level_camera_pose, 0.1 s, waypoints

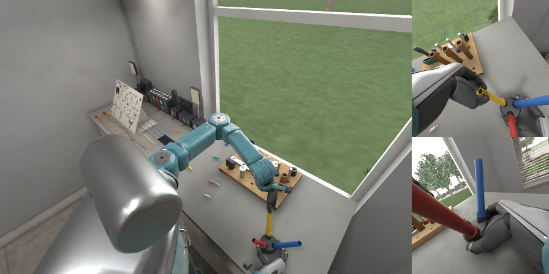R 201 846 305, 6 37 93, 100 0 -6, 60, tips 15 9 124, 24 85 126, 7 83 125. L 208 718 392, -3 88 -47, -45 -44 -78, 11, tips 16 -34 124, 24 -60 125, 6 -60 124. Base. Camera 863, -4 65 76, 100 6 0
R550711326506537593600500494060t500500500i500500500m500500500 L552679348497588453455456422011t500500500i500500500m500500500 B500500500

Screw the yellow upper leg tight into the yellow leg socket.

R550711326506536593600500494045t502520498i499490499m500489498 L552679348497588452420469449000t500493498i499504499m500502499
